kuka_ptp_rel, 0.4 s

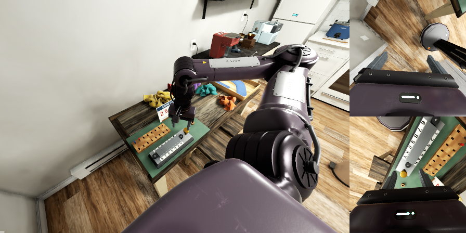R joints 128 75 -129 126 -83 6 14, 367 -323 183, 0 0 -100, 83 56 0, 60. L joints 154 38 -143 102 -76 44 89, 468 275 367, 0 0 -100, -74 -67 0, 110. Torso joints 841. Base. Head -42 48. Camera 114 -53 661, 50 -45 -74, -67 -75 0

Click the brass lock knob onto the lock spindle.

END
